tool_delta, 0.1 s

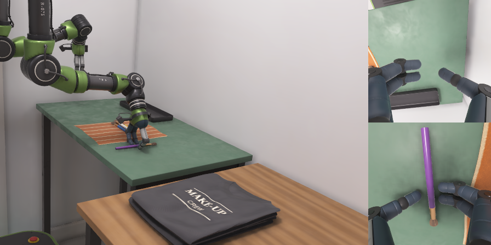R -125 534 1415, 0 100 0, -55 0 84, 27, tips 0 -22 128, 12 22 131, -12 22 131. L -462 362 1862, 0 100 0, -37 0 93, 27, tips 0 23 130, 12 -22 131, -12 -22 131. Base. Camera 534, 3 28 96, 100 -10 0

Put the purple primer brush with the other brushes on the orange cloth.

R500500503499500500495t500503501i500495500m500495500 L499500500500500500501t500500500i500500500m500500500 B500500500
